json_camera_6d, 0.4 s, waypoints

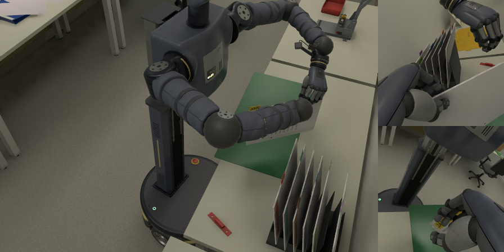R 251 20 1278, -8 67 74, -52 -66 54, 17, tips 15 31 125, 21 63 126, 4 63 125, -12 63 122, -27 65 109. L 425 -95 1373, -37 78 51, -5 -56 83, 0, tips 17 -44 123, 21 -57 126, 4 -54 125, -12 -50 121, -27 -51 109. Base. Camera 1990, 0 -68 -73
{"right": {"position": [0.251, 0.020, 1.278], "rotation": [-0.850, 0.340, -0.403, -0.521, -0.659, 0.542], "gripper": 0.017, "thumb": [0.015, 0.031, 0.125], "index": [0.021, 0.063, 0.126], "middle": [0.004, 0.063, 0.125], "ring": [-0.012, 0.063, 0.122], "little": [-0.027, 0.065, 0.109]}, "left": {"position": [0.425, -0.095, 1.373], "rotation": [-0.928, -0.282, -0.243, -0.047, -0.560, 0.827], "gripper": 0.000, "thumb": [0.017, -0.044, 0.123], "index": [0.021, -0.057, 0.126], "middle": [0.004, -0.054, 0.125], "ring": [-0.012, -0.050, 0.121], "little": [-0.027, -0.051, 0.109]}, "base": [0.000, 0.000, 0.000]}

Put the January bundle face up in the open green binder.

{"right": {"position": [0.315, -0.077, 1.308], "rotation": [-0.923, 0.125, -0.365, -0.322, -0.770, 0.551], "gripper": 0.017, "thumb": [0.015, 0.031, 0.125], "index": [0.021, 0.062, 0.126], "middle": [0.004, 0.063, 0.126], "ring": [-0.012, 0.063, 0.122], "little": [-0.027, 0.065, 0.109]}, "left": {"position": [0.425, -0.096, 1.373], "rotation": [-0.924, -0.291, -0.250, -0.047, -0.561, 0.826], "gripper": 0.000, "thumb": [0.012, -0.071, 0.108], "index": [0.020, -0.035, 0.115], "middle": [0.004, -0.047, 0.121], "ring": [-0.012, -0.047, 0.119], "little": [-0.027, -0.052, 0.109]}, "base": [0.000, 0.000, 0.000]}
